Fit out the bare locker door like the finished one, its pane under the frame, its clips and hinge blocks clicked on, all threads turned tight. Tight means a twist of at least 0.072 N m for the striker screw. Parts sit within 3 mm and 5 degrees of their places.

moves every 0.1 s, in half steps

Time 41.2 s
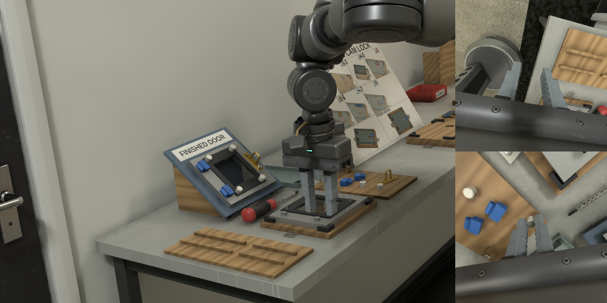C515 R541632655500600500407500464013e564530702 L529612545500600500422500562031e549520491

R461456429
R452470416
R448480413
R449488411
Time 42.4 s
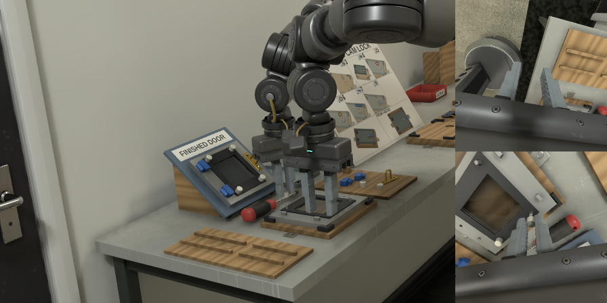C515 R517626613500600500407500463013e556533655 L529612544500600500422500562031e549520491

hold
R500510500
R500520500
R500520500
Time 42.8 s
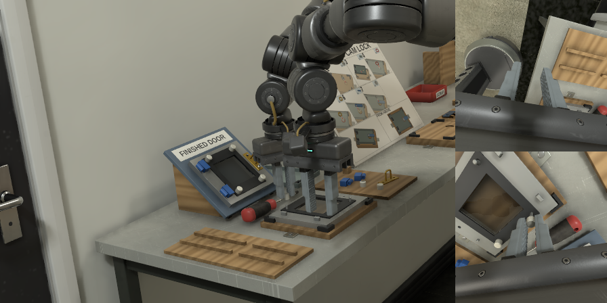C515 R517628613500600500407500463013e555534655 L529612545500600500422500562031e549520491

R500516500
R500512500
R500512500
R500512500
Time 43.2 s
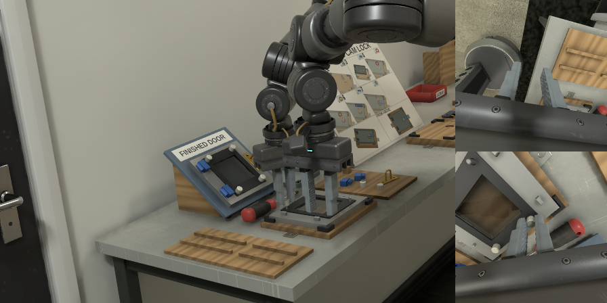C515 R517631613500600500407500463013e555536655 L529612545500600500422500562031e549520491

R500516500
R500516500
R501516502
R501522502
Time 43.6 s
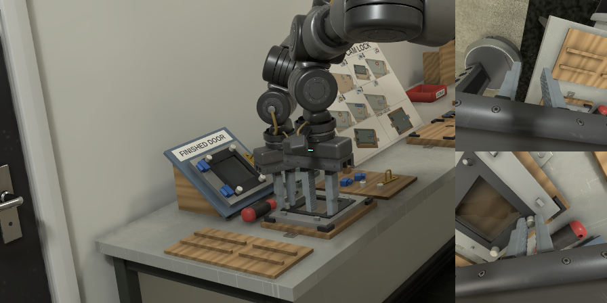C515 R517632613500600500407500464013e555537655 L529612545500600500422500562031e549520491

R501528502
hold
hold
R501516502
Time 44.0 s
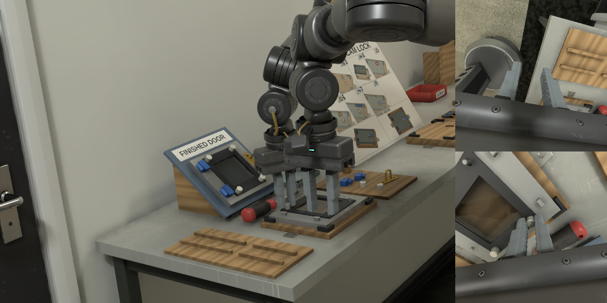C515 R517633613499600500407499464013e555538655 L529612545500600500422500562031e549520491

R501508502
R501500502
R501494502
hold
